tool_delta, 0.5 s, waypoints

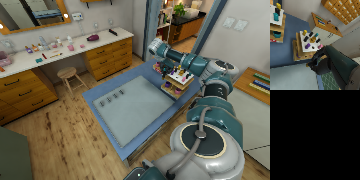R 221 468 572, -1 100 1, 100 1 6, 12, tips 15 32 124, 23 59 125, 7 60 125, -11 43 56, -22 42 51. Base. Head -39 48. Camera 712, 1 76 65, 100 -2 0

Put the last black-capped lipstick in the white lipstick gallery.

R512610478500500521488t499517494i499493497m499490496r500500500l501499501 B500499500
